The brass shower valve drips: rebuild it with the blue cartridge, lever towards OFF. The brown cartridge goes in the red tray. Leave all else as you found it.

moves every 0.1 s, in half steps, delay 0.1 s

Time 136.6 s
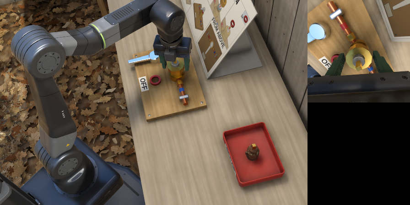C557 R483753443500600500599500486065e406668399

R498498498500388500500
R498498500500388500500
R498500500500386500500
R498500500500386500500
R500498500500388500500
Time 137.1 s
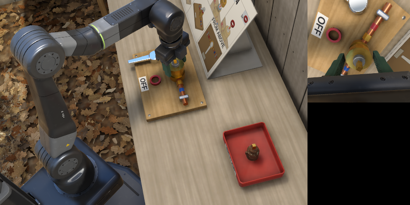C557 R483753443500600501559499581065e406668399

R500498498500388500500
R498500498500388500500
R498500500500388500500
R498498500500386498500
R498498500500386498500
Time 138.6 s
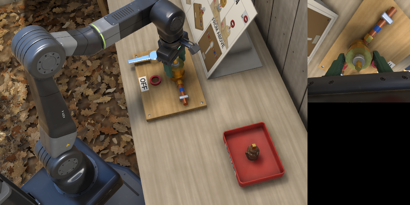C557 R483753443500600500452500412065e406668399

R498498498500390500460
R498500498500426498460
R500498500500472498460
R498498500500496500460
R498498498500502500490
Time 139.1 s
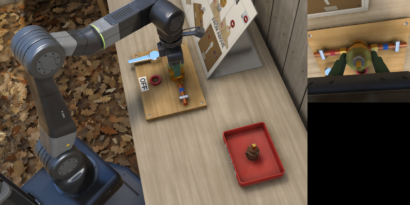C557 R483753443500600500516500401055e406668399

R498498498500500500490
R498498498500500500490
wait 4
R498498498500544500500
R498498498500588500500
R498498498500602500500
R498498498500604500500
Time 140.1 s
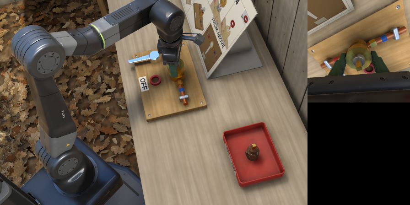C557 R483753443500600500473500404055e406668399

R498498498502604500500
R498498498502602500500
R498498498500602500500
R498498498500604500500
R498498498500604500500
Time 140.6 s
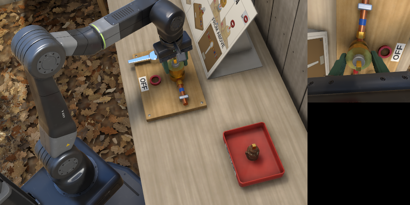C557 R483754443500600500405500470055e406668399

R498498498500602500500
R498498498500602500500
R498498498500602500500
R498498498502602500500
R498498498502604500500
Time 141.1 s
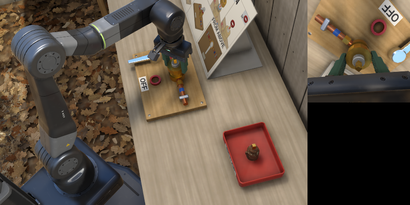C557 R483754443500600500422500563055e406668399

R498498498502604500500
R496498497502602502500
R496498497502602502500
R496498497502602500500
R496498499502602500500
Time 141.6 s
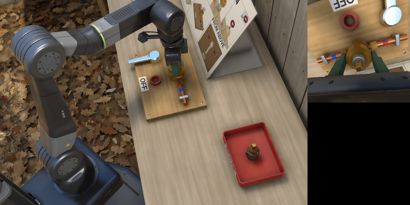C557 R483754443500600500511500599055e406668399

R498498500502598500500
R498498500502576500500
R498498500502552500500
R498498500502540500500
R498498500502538500500
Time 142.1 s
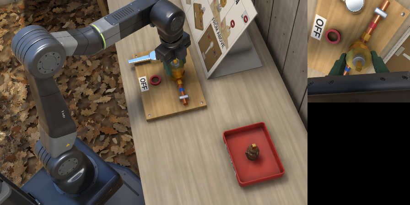C557 R483754443500600500574500567055e406668399

R498498500502538500500
R498498500502538500500
R498498500500538498500
R498498500500540498500
R498498500500540500500
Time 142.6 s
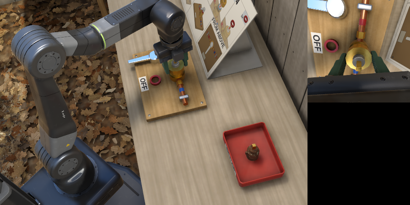C557 R483754443500600500593500537055e406668399

R498498500500538500500
R498498500500492500500
hold
hold
hold
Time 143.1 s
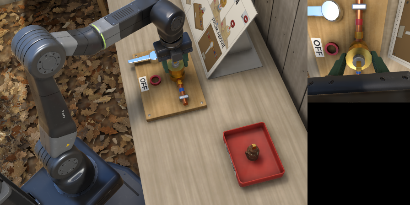C557 R483754443500600500596500529055e406668399

hold
R498498498500496500513
hold
hold
hold
hold
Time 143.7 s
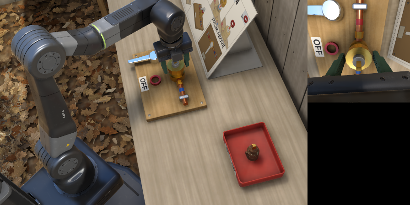C557 R483754443500600500595500530068e406668399

R498500500500500500500
R498492500500492500500
R500468500500470500500
R498444500500446500500
R496428499500426500500
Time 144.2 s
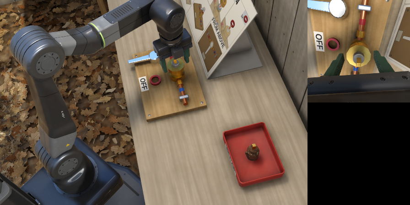C557 R483747443500600500586500551068e405667398

R486426496500414500486
R463444491500410500500
R441472487500410500500
R425506485500410500500
R428536483500416500500
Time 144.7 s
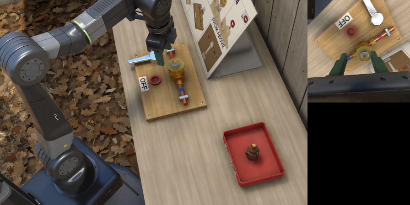C557 R474736441500600500526500596054e398665393

R449566489500436500500
R475582494500458502500
R490574499500476502500
R498552500500488500500
R500524498
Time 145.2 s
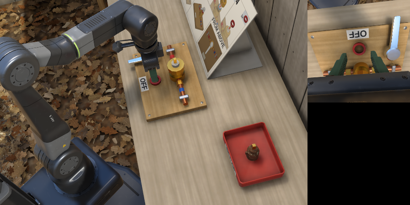C557 R464754439500600500480500598054e392664389

R498506498500498500500
hold
hold
R500518502
R502538502
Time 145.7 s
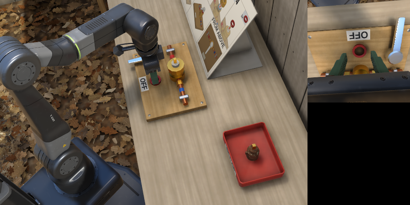C557 R464756439500600500479500598054e393664390

R502540502
R500530500
R498516498
hold
hold
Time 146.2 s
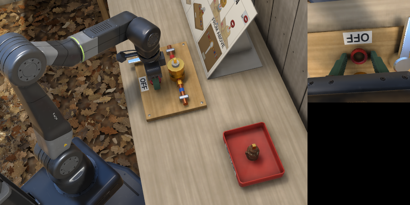C557 R464764439500600500479500598054e396665392

R500498500500500500460
R500500500500500500460
R500500500500500500460
hold
R498498500500500498463
hold
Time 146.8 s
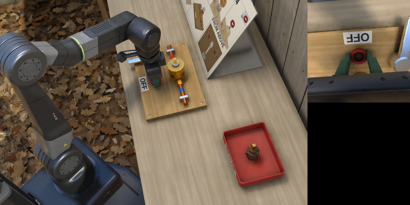C557 R464764439500600500479500598037e396665392

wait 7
R500500498
hold
R500500500
hold
hold
R498470500
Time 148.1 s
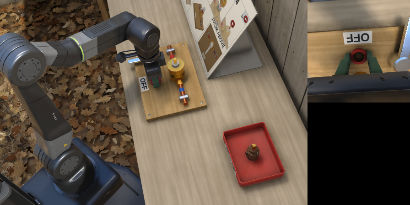C557 R464764439501600500479500598037e396665392

R500438500
R500414498
R502404498
R518404503
R539414508500502502500
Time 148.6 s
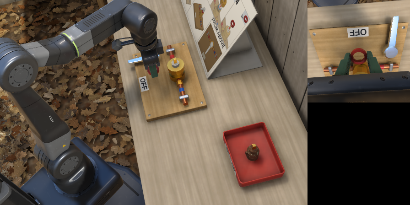C557 R465747439501600500479500598037e391664388

R567442514
R582474518
R569514514
R541542508
R516550502
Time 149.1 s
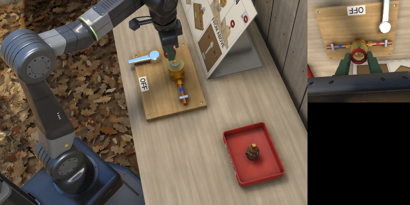C557 R481735443499600500480500598037e402666396

R502546500
R498526500
hold
hold
hold
R498500498
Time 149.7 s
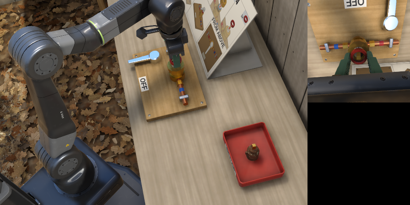C557 R483744443500600500480500598037e405667398

hold
R496502497
R496506499
R498508500
R498508500
R498508500
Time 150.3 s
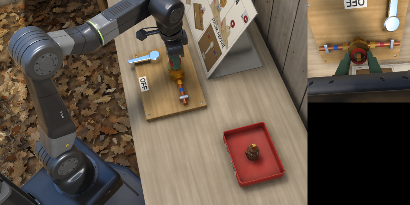C557 R483746443500600500480500598037e405667398

R498508500
R500508498
R500508498
R498508500
R498506500
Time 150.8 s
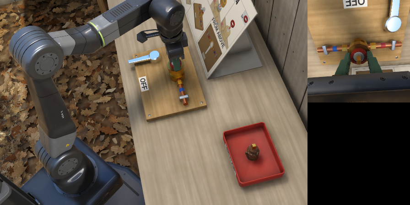C557 R483748443500600500480500598037e405667398

hold
hold
R500502498500500500517
hold
hold
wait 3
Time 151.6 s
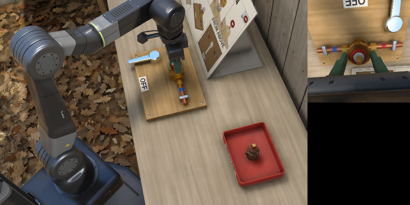C557 R483749443500600500480500598054e405667398

R498484500
R498458500
R491440507500500500503
R476434523
R457448542
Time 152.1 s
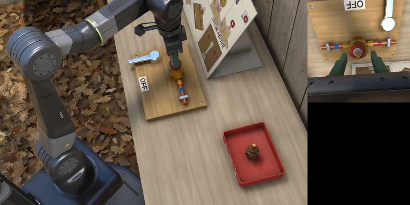C557 R482740444500600500480500598054e404667397

R443476558
R436504563
R438528562
R453552548
R474576527
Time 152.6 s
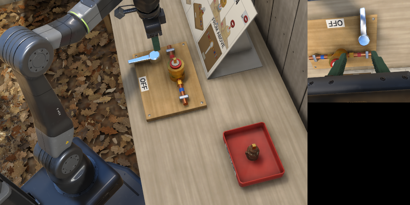C557 R467739460500600500480500598057e399666399

R488578510
R495564503
R498540500
R498516498
hold
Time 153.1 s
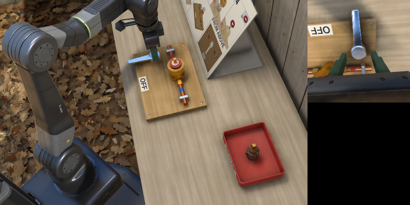C557 R464756463500600500480500598057e400667403

hold
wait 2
R500518498500502498500
R500536498
R500538500500502500500
R500530500
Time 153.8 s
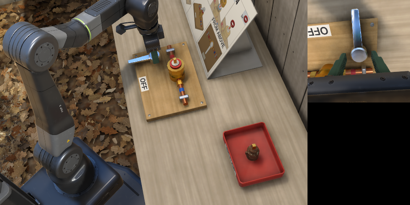C557 R464760463500600500480500598057e401668404

R498516498
hold
hold
R500498498500500500460
R500498498500500500460
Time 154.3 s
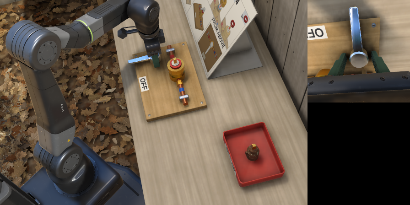C557 R464764463500600500481500598057e402668405

R498500500500500500460
R498500500500500500460
R498500500500500500490
R500500500500500500490
R500500500500500500490
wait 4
R498470498
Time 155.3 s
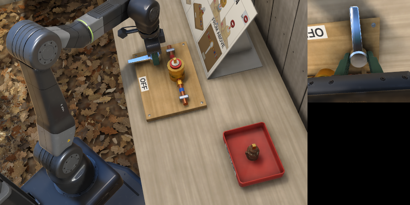C557 R464764463500600500481500598039e402668405

R498438498
R498412498
R503402496
R514402484
R527414468
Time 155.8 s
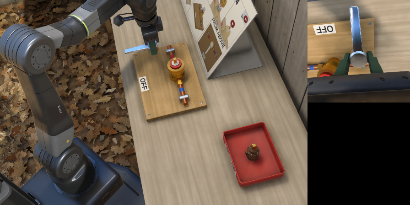C557 R464746463500600500481500598039e399667401

R546440450
R560468436500498500500
R564492433
R558508438
R536528459
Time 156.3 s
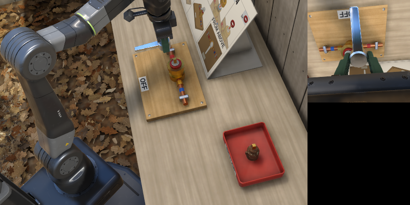C557 R478733449500600500480500598039e401666397

R515538482
R503524496
R498506498
hold
R498498500
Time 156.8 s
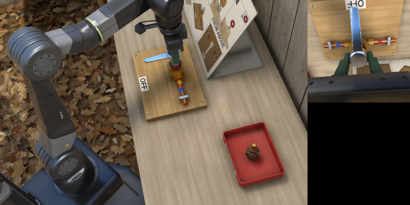C557 R483739443500600500480500598039e404667397

hold
R500502500
R500504500
R498506500
R498506500
R498506500
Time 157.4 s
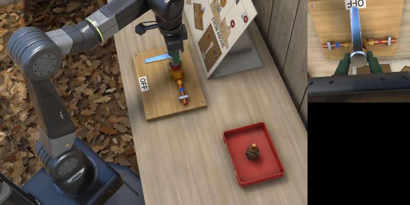C557 R483741443500600500480500598039e404667398

R498508500
R498510500
R498508500
R498506500
R498506500
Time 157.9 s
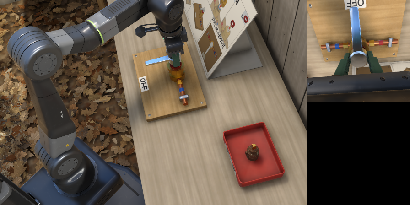C557 R483743443500600500480500598039e404667398

R498506500
R498506500
R498504500
hold
hold
R498498500
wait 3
R498500500500500500521
hold
hold
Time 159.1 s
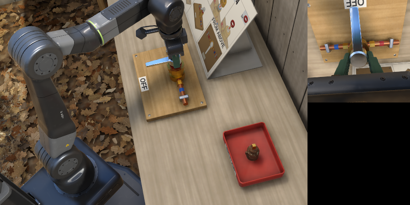C557 R483744443500600500480500598039e405667398

hold
hold
hold
R500488498
R500460498
